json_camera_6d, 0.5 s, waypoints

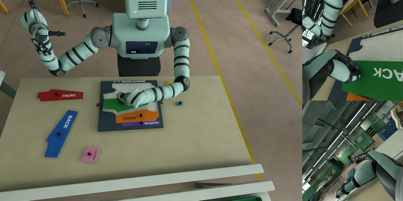R -348 -213 554, 96 25 -13, -28 81 -51, 81, tips 13 -10 103, 18 89 104, 3 89 105. L -161 7 891, -10 44 89, 83 53 -17, 6, tips 13 -28 104, 21 -45 106, 5 -47 105. Base. Camera 1692, 11 -47 -88
{"right": {"position": [-0.348, -0.213, 0.554], "rotation": [0.021, -0.522, -0.852, -0.284, 0.814, -0.506], "gripper": 0.081, "thumb": [0.013, -0.010, 0.103], "index": [0.018, 0.089, 0.104], "middle": [0.003, 0.089, 0.105]}, "left": {"position": [-0.161, 0.007, 0.891], "rotation": [0.542, -0.727, 0.421, 0.834, 0.526, -0.167], "gripper": 0.006, "thumb": [0.013, -0.028, 0.104], "index": [0.021, -0.045, 0.106], "middle": [0.005, -0.047, 0.105]}, "base": [0.000, 0.000, 0.000]}

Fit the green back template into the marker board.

{"right": {"position": [-0.346, -0.213, 0.553], "rotation": [0.022, -0.523, -0.852, -0.284, 0.814, -0.507], "gripper": 0.081, "thumb": [0.013, -0.010, 0.103], "index": [0.018, 0.089, 0.104], "middle": [0.003, 0.089, 0.105]}, "left": {"position": [-0.163, 0.013, 0.903], "rotation": [0.550, -0.720, 0.423, 0.828, 0.535, -0.165], "gripper": 0.000, "thumb": [0.014, -0.038, 0.101], "index": [0.019, -0.039, 0.104], "middle": [0.005, -0.042, 0.103]}, "base": [0.000, 0.000, 0.000]}
